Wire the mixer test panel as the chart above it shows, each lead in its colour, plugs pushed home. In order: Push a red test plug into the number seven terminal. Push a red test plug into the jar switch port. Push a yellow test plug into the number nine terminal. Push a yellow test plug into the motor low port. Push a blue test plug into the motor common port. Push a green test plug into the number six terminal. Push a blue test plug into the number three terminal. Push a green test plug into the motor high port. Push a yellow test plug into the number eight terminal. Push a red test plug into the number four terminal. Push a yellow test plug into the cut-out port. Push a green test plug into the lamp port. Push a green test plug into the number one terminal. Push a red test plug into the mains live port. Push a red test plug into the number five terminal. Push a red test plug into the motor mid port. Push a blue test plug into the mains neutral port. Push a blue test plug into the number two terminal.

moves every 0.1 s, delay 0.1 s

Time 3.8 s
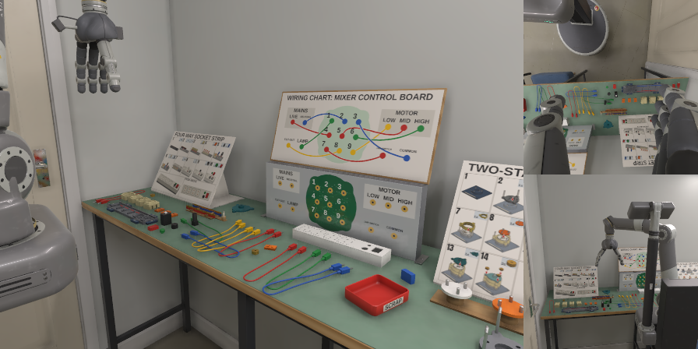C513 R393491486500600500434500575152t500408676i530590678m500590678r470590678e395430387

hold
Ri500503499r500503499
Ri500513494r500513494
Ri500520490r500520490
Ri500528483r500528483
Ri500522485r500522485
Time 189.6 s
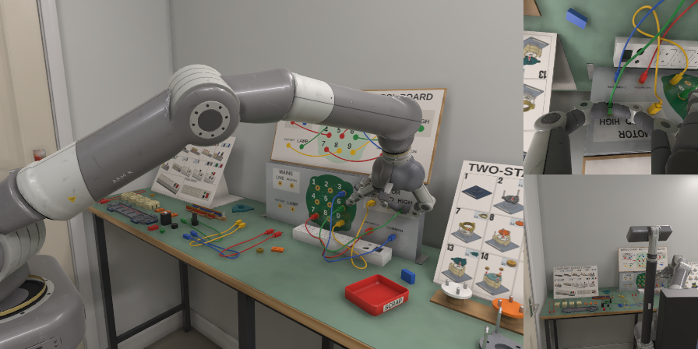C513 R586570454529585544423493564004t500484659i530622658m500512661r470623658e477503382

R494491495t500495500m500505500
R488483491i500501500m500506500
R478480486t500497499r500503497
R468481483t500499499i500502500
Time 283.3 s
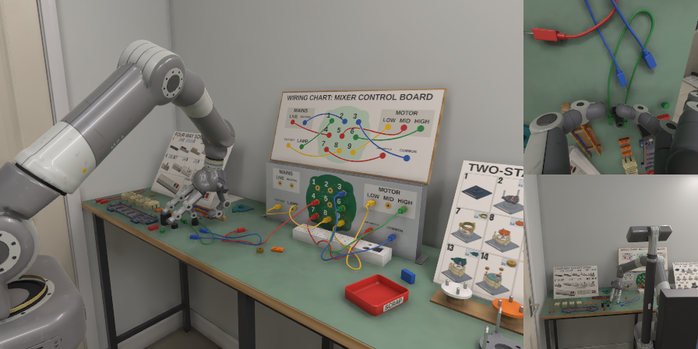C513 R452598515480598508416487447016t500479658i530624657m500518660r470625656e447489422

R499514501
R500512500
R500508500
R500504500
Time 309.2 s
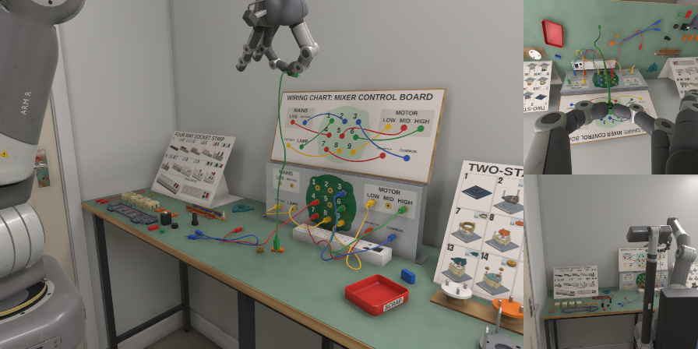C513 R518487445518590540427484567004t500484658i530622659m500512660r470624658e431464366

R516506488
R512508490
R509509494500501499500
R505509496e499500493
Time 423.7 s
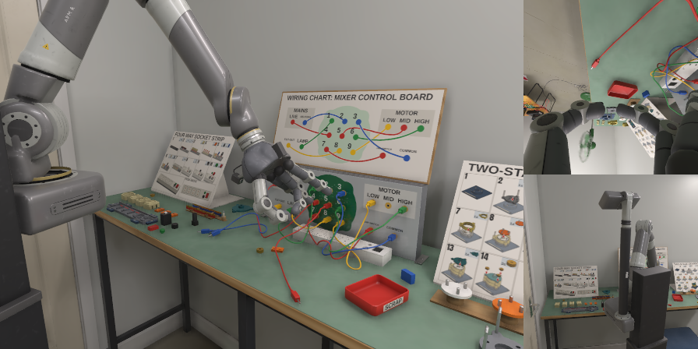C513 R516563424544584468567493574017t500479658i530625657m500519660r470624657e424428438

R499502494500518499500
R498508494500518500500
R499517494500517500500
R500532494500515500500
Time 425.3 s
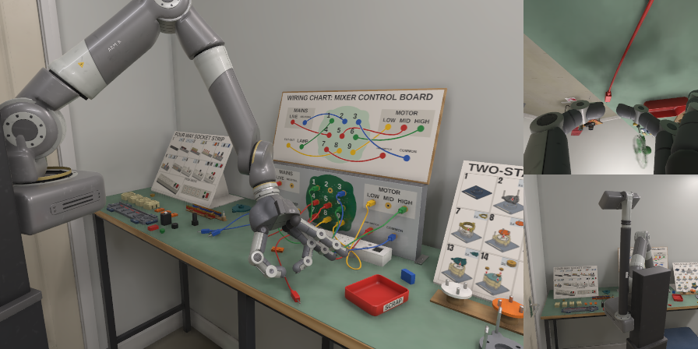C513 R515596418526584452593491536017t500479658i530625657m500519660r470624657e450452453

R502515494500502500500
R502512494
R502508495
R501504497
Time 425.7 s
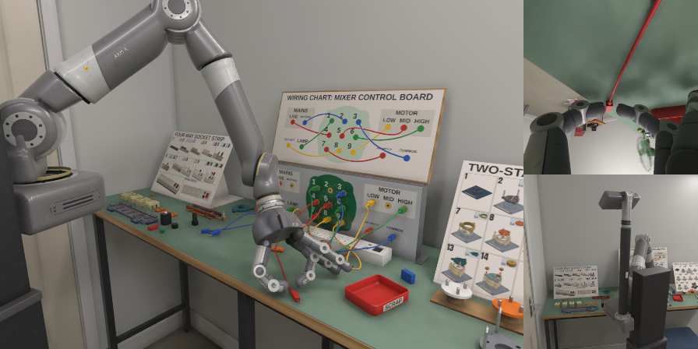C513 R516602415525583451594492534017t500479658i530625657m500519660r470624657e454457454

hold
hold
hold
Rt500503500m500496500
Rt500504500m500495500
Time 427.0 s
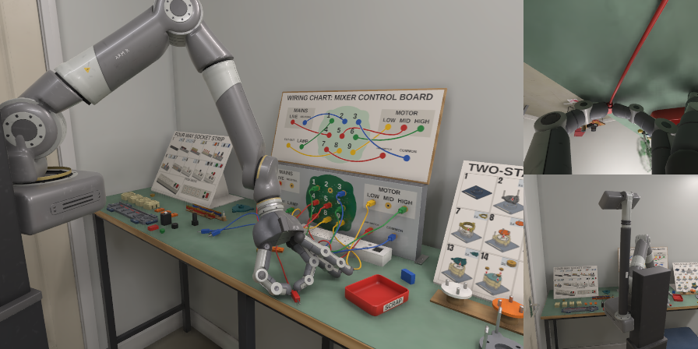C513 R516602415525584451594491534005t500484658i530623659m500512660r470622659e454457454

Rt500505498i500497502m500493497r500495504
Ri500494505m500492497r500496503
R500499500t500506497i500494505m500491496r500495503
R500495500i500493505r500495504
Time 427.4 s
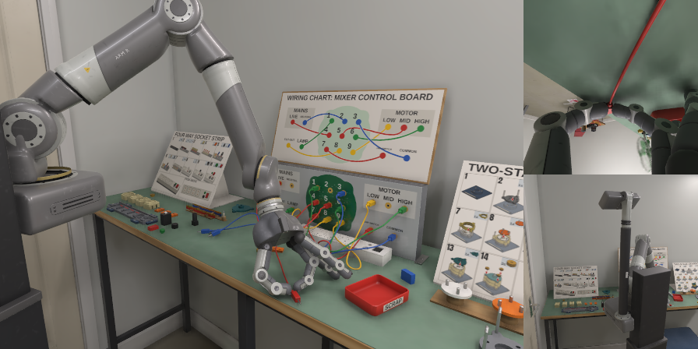C513 R517602415525584451594491534005t500484658i530619662m500512660r470616664e454457454

R500491500i500494504m500490494r500496503
R501484501t500507496i500494504m500489494r500496503
R503477503t500508496i500493504m500488494r500495503
R505470505500496500500i500492505m500489494r500493504
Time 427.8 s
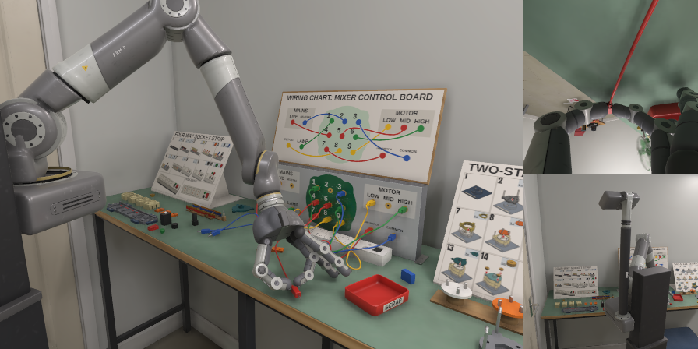C513 R517595415525584451594491534004t500484658i530610668m500511661r470610668e450452451

R508465507500492500500i500492505r500492505e480476490
R510464509500487500500t500508495i500493504m500487492r500492505
R510465510500484500500t500509494i500492504m500485491r500492504
R511468509500483500500t500510494i500493504
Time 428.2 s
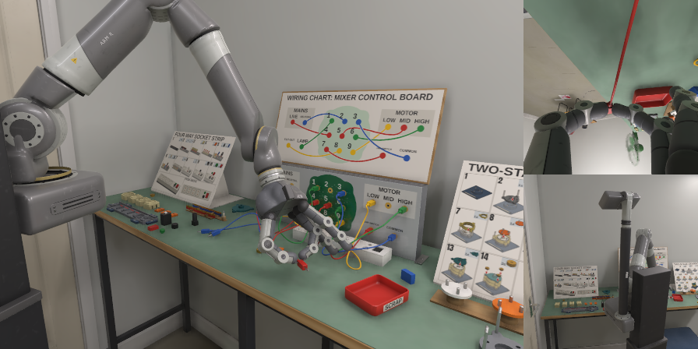C513 R521582419533584456587491548004t500484659i530602672m500512661r470602673e441441445

R511470509500483500500i500496502m500484490
R511471509500483500500t500511493i500499500m500483489
R511472509500483500500i500502499r500502499
R509477507500485500500i500503499m500482489
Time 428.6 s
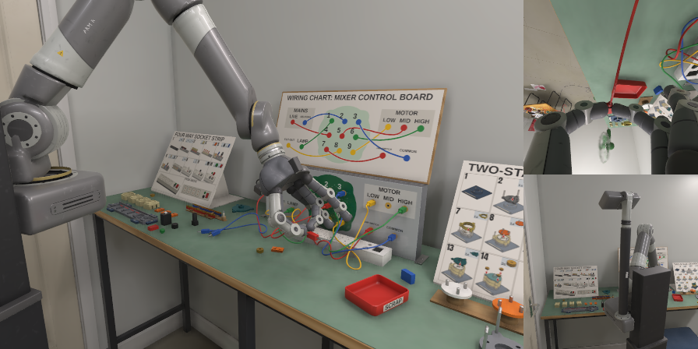C513 R526568423543583466571491569004t500484659i530597675m500512661r470598675e432433438

R507482505500488500500t500512493m500481488
R504490503500494500500t500512492
Rt500513492i500499500m500480487
Ri500498501r500499501
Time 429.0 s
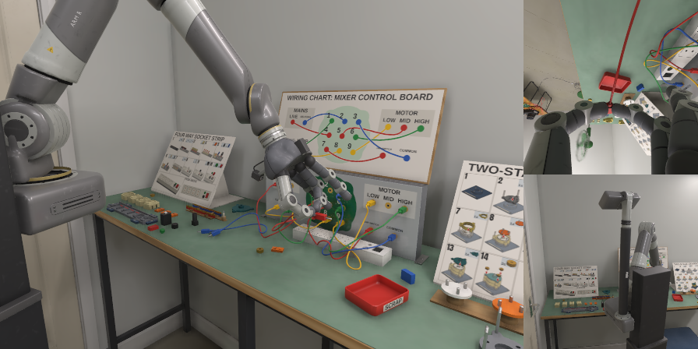C513 R528561425548583472561492579004t500484659i530600674m500511661r470599674e429431435

Rt500510494i500495502m500485491r500496502
Rt500507495i500495502m500489493r500494503
Ri500507497r500507496
Ri500513493r500513493
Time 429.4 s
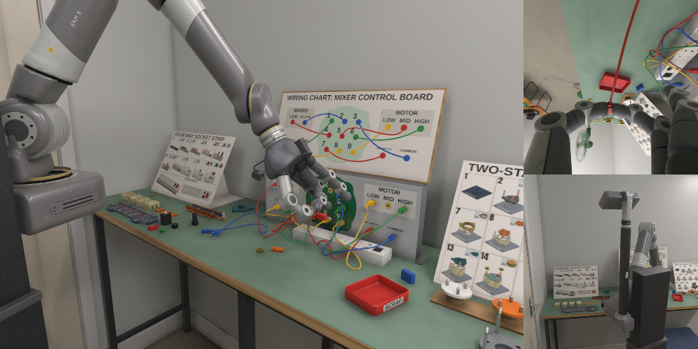C513 R528562425548583472561491579004t500484659i530595676m500512661r470596676e429431435

Ri500513492r500513493
Rt500507496i500513492r500513492
Ri500513491r500513491
Ri500512491r500512491
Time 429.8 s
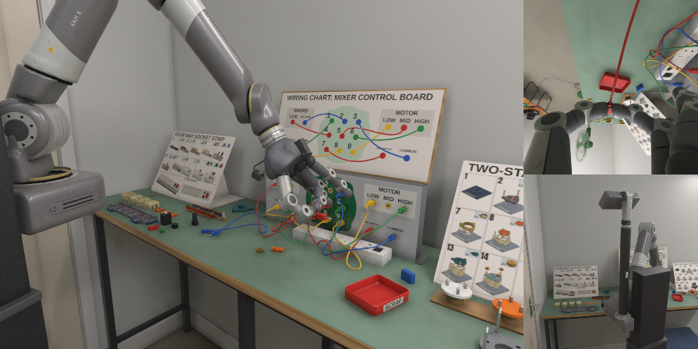C513 R528562425548583472561491579004t500484659i530613666m500511661r470612667e429431435

Ri500510492r500510491
Ri500508493r500508493
hold
R500500500500499500500
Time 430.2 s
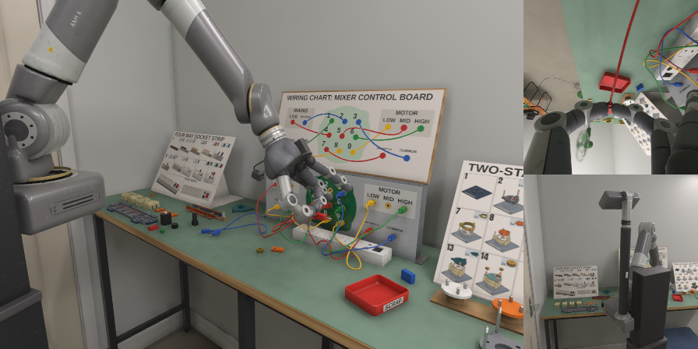C513 R528562425548583472561491579004t500484659i530625656m500511661r470626655e429431435

hold
hold
R505497503498495496500
R510495506495489493500e496500520
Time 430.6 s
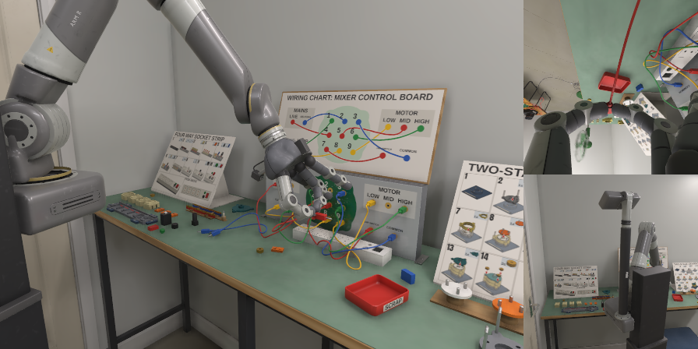C513 R529561425549583473559491580004t500484659i530626655m500511661r470627655e429431436

R510495507495487493500e496501520
R509497506497488495500e498500507
R509498504498489496500e501500494
R511497504498488495500e504499482
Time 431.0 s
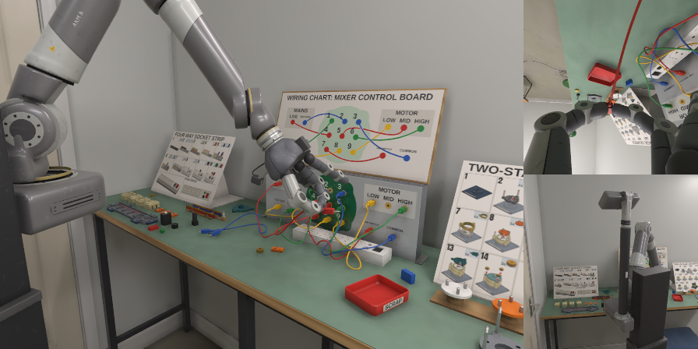C513 R533560428561577478543492590004t500484659i530626655m500511661r470627655e428431439

R512497507498486495500e505500476
R513497507499485496500e506501473
R514498507499483497500e507502468
R515498507499482499500e508504464
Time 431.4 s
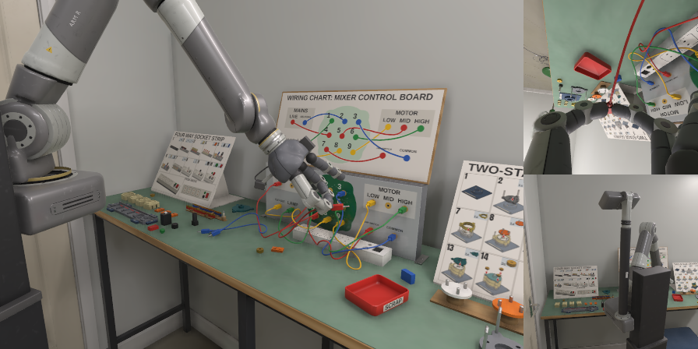C513 R539559431568572490522492597004t500484659i530626655m500511661r470627655e431432428

R516499507499481500500e509506461
R516500507500481500500e509509460
R515501507500481501500e509512458
R515500507500481501500
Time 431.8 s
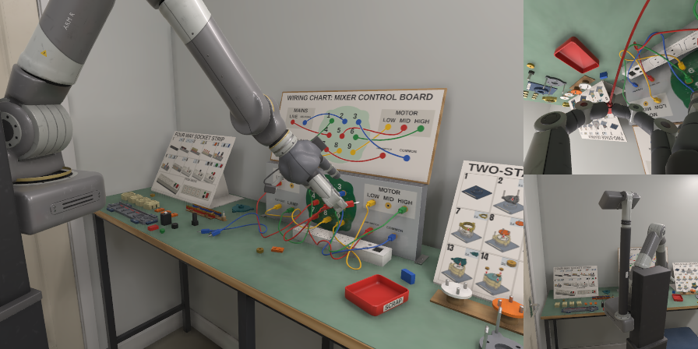C513 R546559435568573508495494600004t500484659i530626655m500511661r470627655e435435413

R516500507499481501500
R516501506499481502500
R516502507499482503500
R515502506499482503500
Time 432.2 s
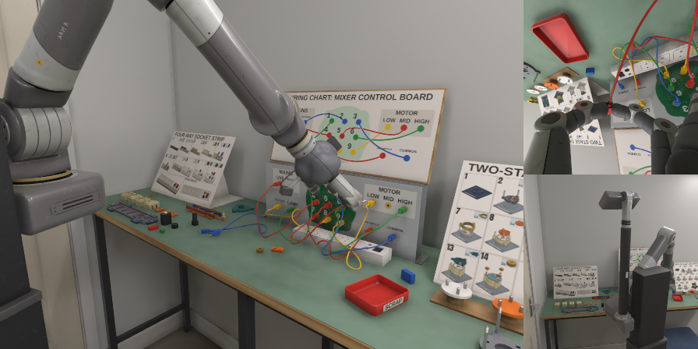C513 R552560438561575525467496594004t500484659i530626655m500511661r470627655e441443399

R514503508498482503500
R514503507497482503500
R514504509497482503500
R516506510497483503500
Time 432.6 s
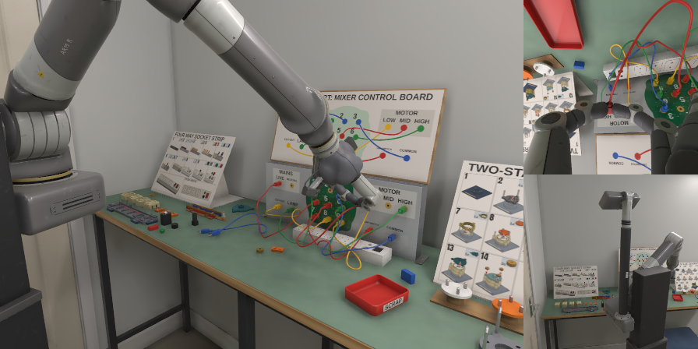C513 R558562442548580536443497582004t500484659i530626655m500511661r470627655e448453391

R518508512496483504500
R520510517497486503500
R524515523498491501500
R524516525499495500500
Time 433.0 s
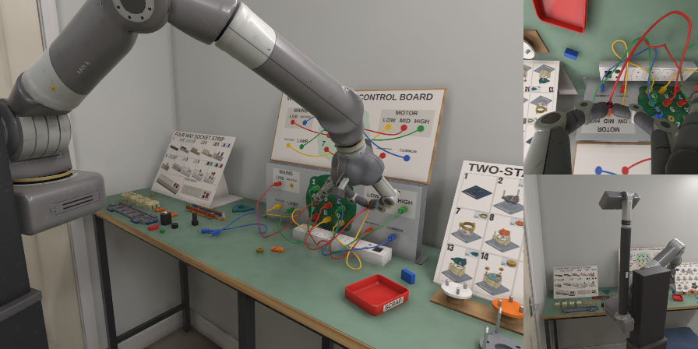C513 R568567450534584543424498565004t500484659i530626655m500511660r470627655e459465394

R520510522
R513504515
R506500506
R501499501
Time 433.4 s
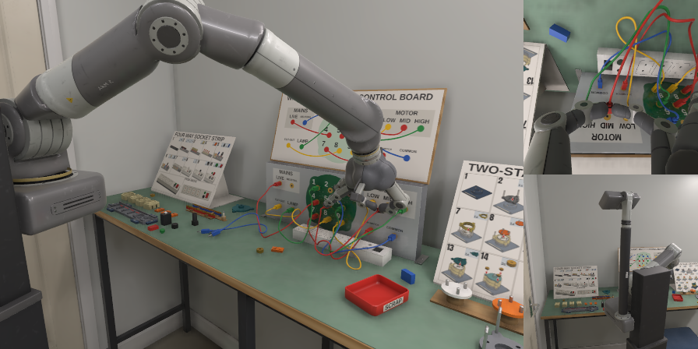C513 R574570457534584543423498564004t500484659i530626655m500511660r470627655e465471400

hold
hold
R502500502498500501500
R504499503
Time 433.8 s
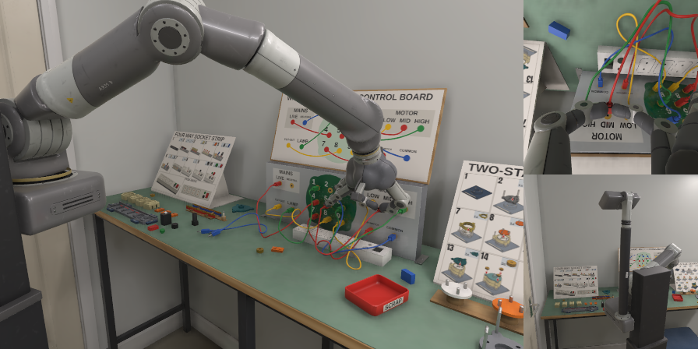C513 R574570457534584542423498564004t500484659i530626655m500511660r470627655e465471401

R504500503499499501500
R503500502
R503499503
R504499504
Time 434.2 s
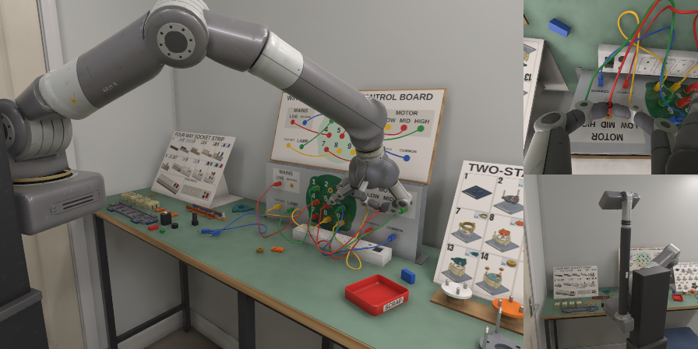C513 R576570458532585542423498563004t500484659i530626655m500511660r470627655e466473403

R503500504
R502500503
hold
hold
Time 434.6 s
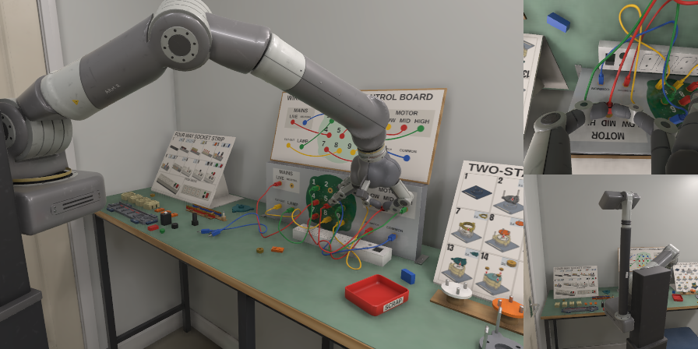C513 R577570459532585541423498564004t500484659i530626655m500511660r470627655e467474404

hold
R503500504
R506501507
R508502509
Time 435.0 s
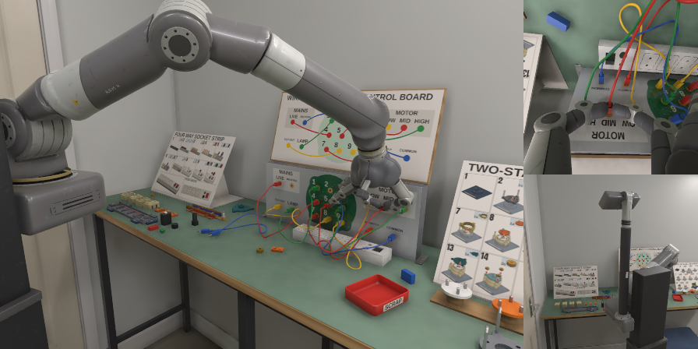C513 R578570460532585541423498564004t500484659i530626655m500511660r470627655e468475405

R508501509
R506501509
hold
hold
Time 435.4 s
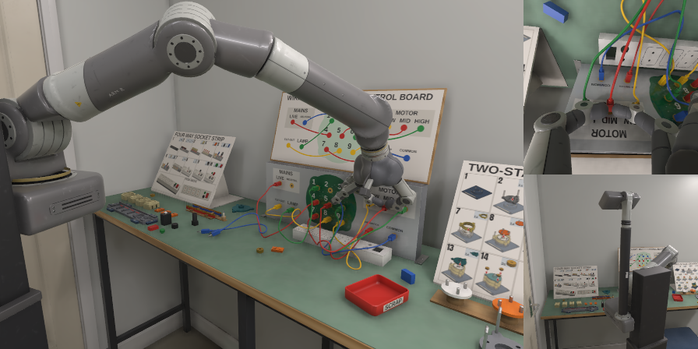C513 R580570462533585541423499564005t500484658i530626655m500512660r470627655e469476407

hold
R500502501t500505497m500491495r500501499
R500502500t500502499m500497498r500500499
Rt500499500m500501500r500499500
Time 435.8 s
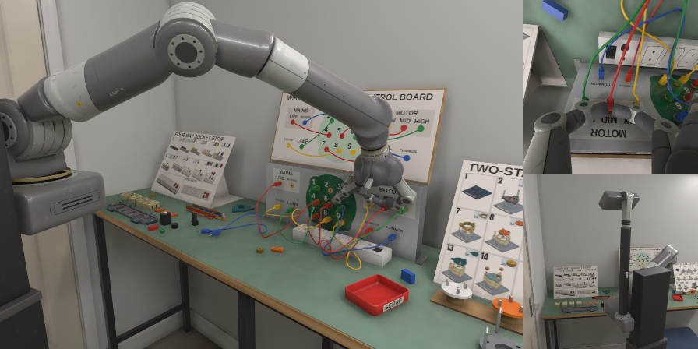C513 R580570462533585541423499564005t500484658i530626655m500512660r470627655e469476407

R499502500t500498500m500502500r500500501
R495502495501501500500t500496500m500504500
R492501491501502499500r500498503
R494500493t500497500r500498502
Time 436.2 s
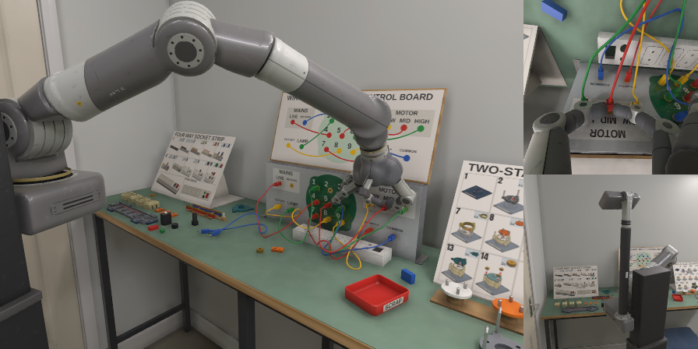C513 R578570461533585541423499564009t500482658i530626655m500515660r470626655e467474405

R498499498t500499500i500499501r500500501
Rm500501500
Rr500501500
R499499500501500500500t500505500i500499501m500496500r500499501
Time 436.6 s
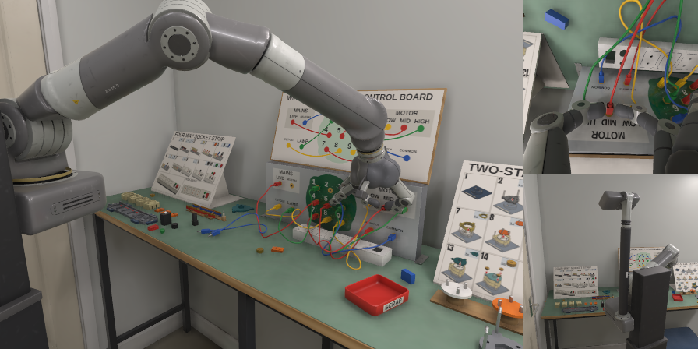C513 R577570460534584542424499565013t500480658i530626656m500516660r470626656e467473404

Rm500495500
R500500501501500500500t500505500m500495500
Rt500504500m500495500
R500500501t500501500m500495500
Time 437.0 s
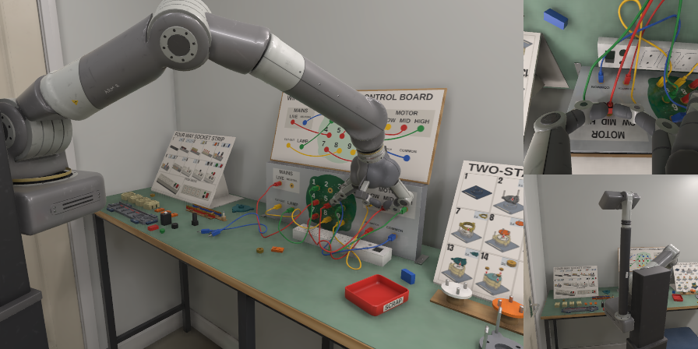C513 R577570460534584543424498565004t500485658i530625657m500512660r470622659e467474403

Rt500499500m500499500
Rt500504497i500496503m500492495r500501499
Rt500510494i500493506m500485490r500498502
Rt500514491i500493506m500480486r500494505
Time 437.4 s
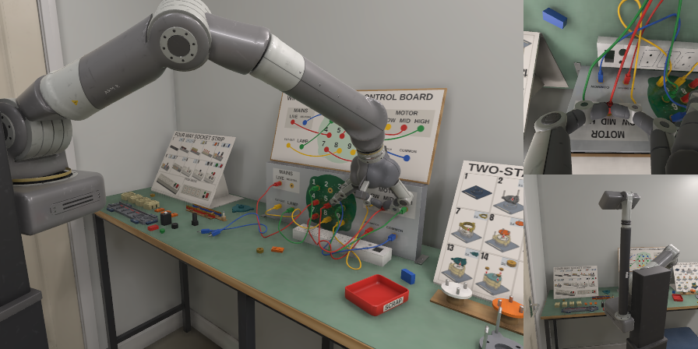C513 R577570460534584543424498565000t500486657i530621660m500506658r470621661e467474403

Rt500511493i500492506m500484489r500492506
Rt500512493i500492506m500483490r500491507
Ri500492506r500493505
Ri500492505r500493504
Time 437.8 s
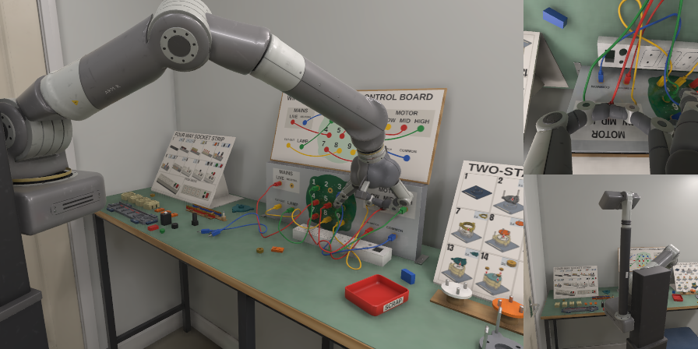C513 R577570460534584543424498565000t500488656i530612667m500505657r470612668e467474403

Rt500513493i500492505r500496502
Ri500492505m500483489r500495503
Ri500492505r500493504
Ri500493504r500493504
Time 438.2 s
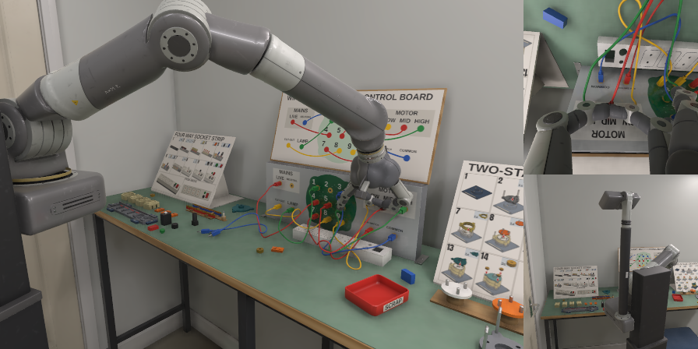C513 R577570460534584543424498565000t500488656i530604672m500505657r470606671e467474403

Ri500509494r500509494
Ri500513492r500513492
Ri500513492r500513492
Ri500512491r500512491
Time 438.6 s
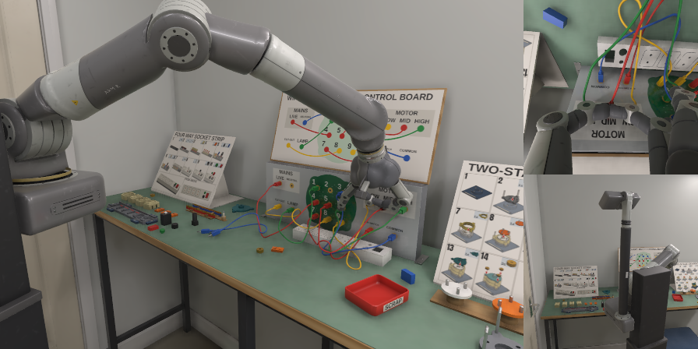C513 R577570460534584543424498565000t500488656i530612667m500505657r470615666e467474403

Ri500511491r500506495
Ri500510491r500505496
Ri500508493r500505496
Rr500506494
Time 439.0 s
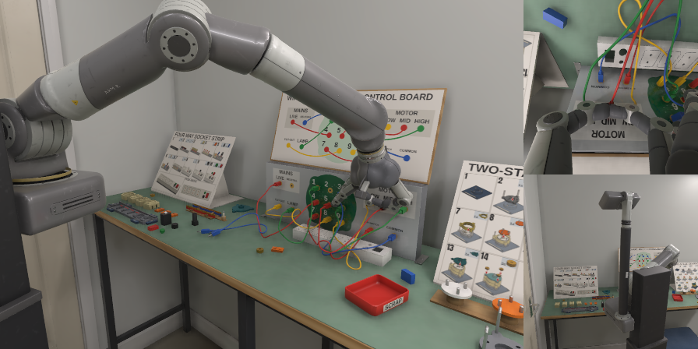C513 R577570460534584543424498565000t500488656i530622658m500505657r470621660e467474403

Ri500502498
Ri500501499r500505496
Rr500505496
hold
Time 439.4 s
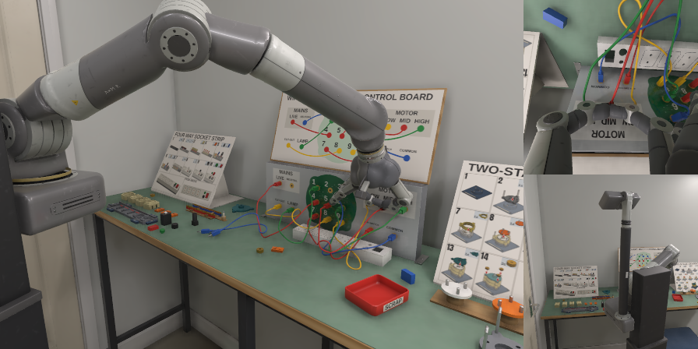C513 R577570460534584543424498565000t500488656i530626655m500505657r470626656e467474403

Rr500501499
Rr500501499
R501501502
R502501504
R503501505
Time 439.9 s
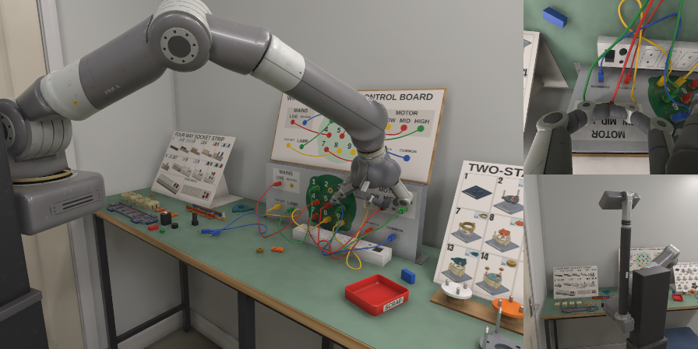C513 R578570461534584543424498565000t500488656i530626655m500505657r470627655e467474404

R504501506
R505502507
R505503508
hold
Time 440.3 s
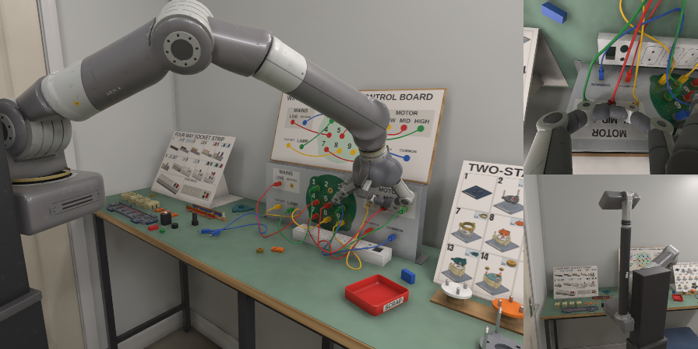C513 R579569461534584543424498565000t500488656i530626655m500505657r470627655e468475405

hold
hold
R501502503t500492502i500498502m500513504r500498502
R499500501
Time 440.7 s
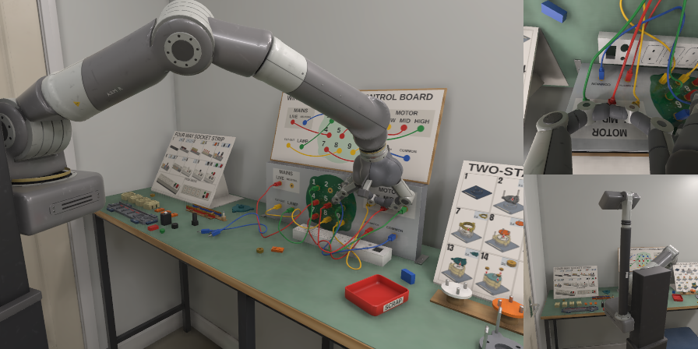C513 R579569462534584543424498565000t500488656i530626655m500506657r470626655e468475405

R499500500
R499499498t500495501m500508503r500502498
R497499494t500498500r500502498
R494498492499500500500t500499500m500501500r500499500
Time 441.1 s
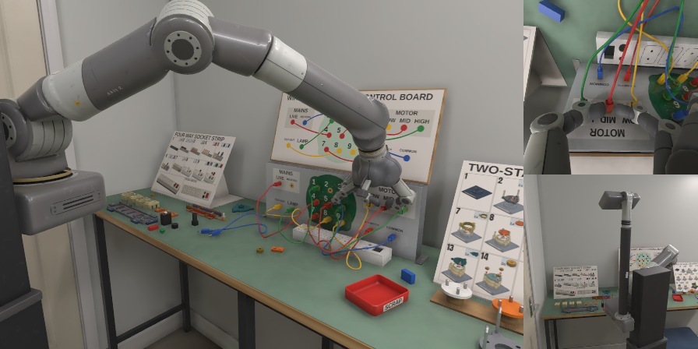C513 R578569461534584543424498565015t500480658i530624657m500518661r470626656e467474404

R495498494
Rr500501499
Rr500503497
Rr500503497
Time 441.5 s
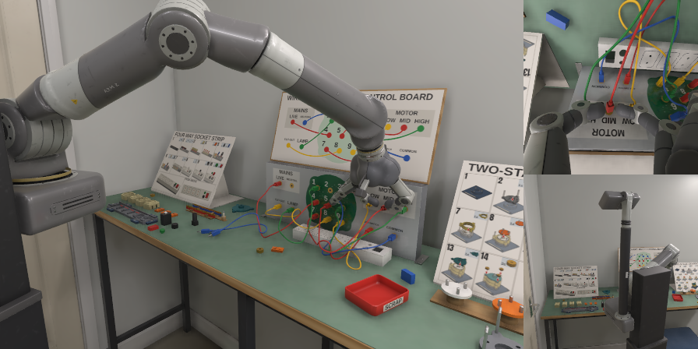C513 R577569460534584542424498565015t500480658i530624657m500518660r470621660e466473404

R499501500r500504496
R498503499501501499500r500503497
R497506499r500503497
R498504499501500499500
hold
